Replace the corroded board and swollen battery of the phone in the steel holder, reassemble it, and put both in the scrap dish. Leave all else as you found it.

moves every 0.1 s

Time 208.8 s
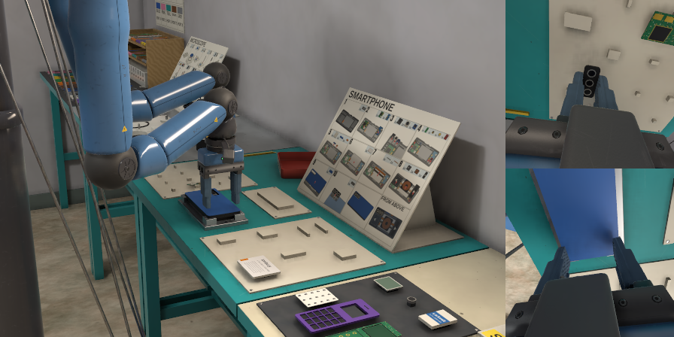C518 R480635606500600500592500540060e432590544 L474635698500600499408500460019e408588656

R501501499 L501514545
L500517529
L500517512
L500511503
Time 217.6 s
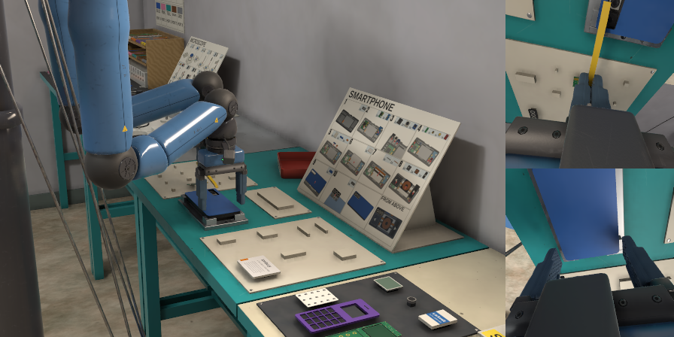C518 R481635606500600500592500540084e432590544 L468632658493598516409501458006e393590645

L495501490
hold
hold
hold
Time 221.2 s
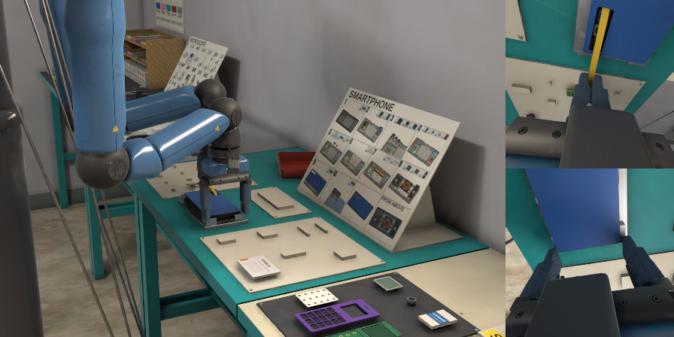C518 R483639600500600500592500540084e429590542 L468634650491597521409500459006e396590644

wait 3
R502501496
R502501494
hold
R502500496
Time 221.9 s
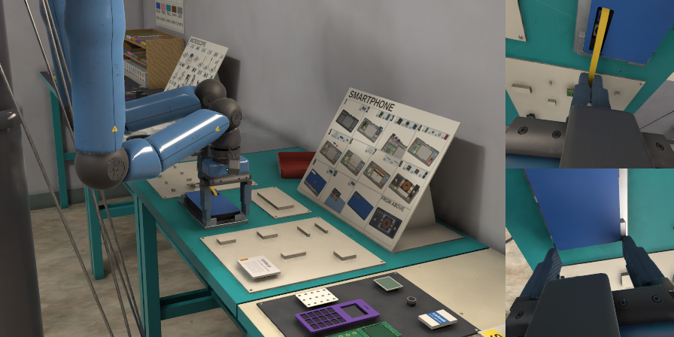C518 R483639599500600500592500540084e429590541 L468634650491597521409500459006e396590644

hold
hold
L509501483
L510501480
hold
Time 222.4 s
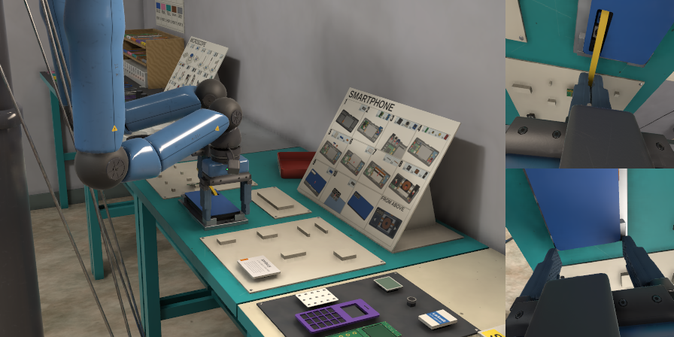C518 R483639599500600499592500540084e429590541 L468634650490597521409500459007e396590644

hold
hold
L510502480
L511502478
L510502479
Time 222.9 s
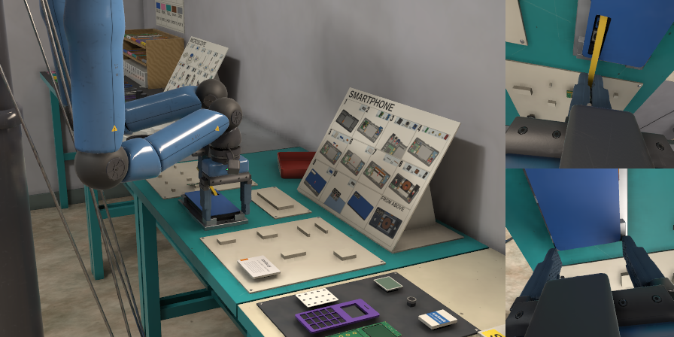C518 R483639599500600499592500540084e429590541 L469634649491597521409500459007e397590644

hold
hold
R502501496500500500495
hold
R502500497501500500500
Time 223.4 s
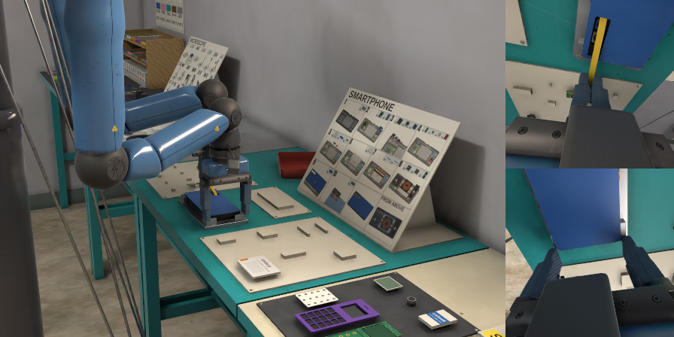C518 R483639599500600499592500540084e429590541 L469634648490597521409500459006e397590644

hold
R502501496
R503501496501500500495
hold
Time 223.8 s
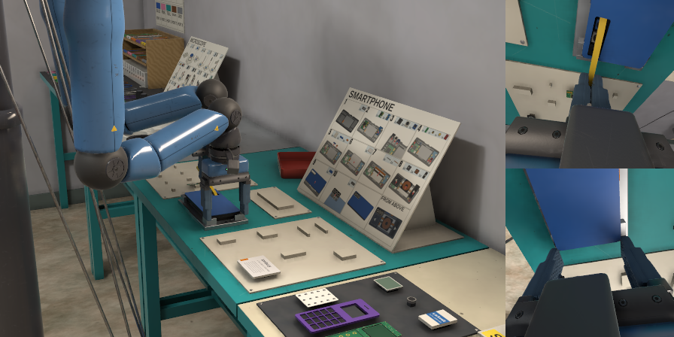C518 R483639599500600499592500540079e428590541 L469634648490597521409500459006e397590644

R503501496500500500495
hold
hold
L506502490
R503500496 L503502498
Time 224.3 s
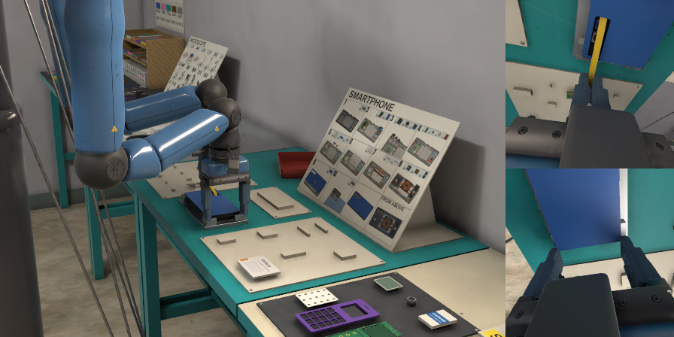C518 R483639599500600500592500540079e428590541 L469634648491598519409500460006e397590644

L500498505
L496493512
R503498495 L491490520
R503495495 L489489525
